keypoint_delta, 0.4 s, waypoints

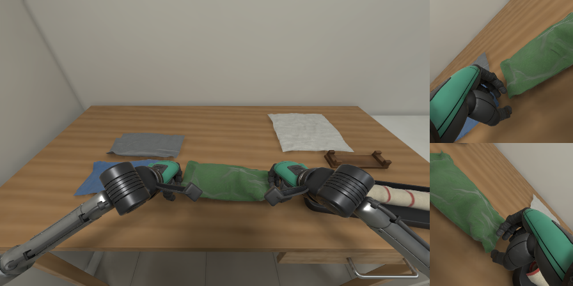R 172 413 277, 1 99 11, -15 -10 98, 27, tips 15 25 124, 21 68 125, 4 67 125, -13 68 121, -27 70 109. L -113 414 279, 0 100 9, -11 9 -99, 25, tips 15 -27 124, 21 -67 125, 4 -67 126, -13 -67 122, -28 -69 109. Base. Head 0 35. Camera 1337, 0 65 76, 100 0 0

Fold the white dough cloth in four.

R509445524495501491505502502t500500500i500500500m500500500r500500500l500500500 L493446524501499497497500497t500501500i500499500m500499500r500499500l500499500 B500500500 E500500
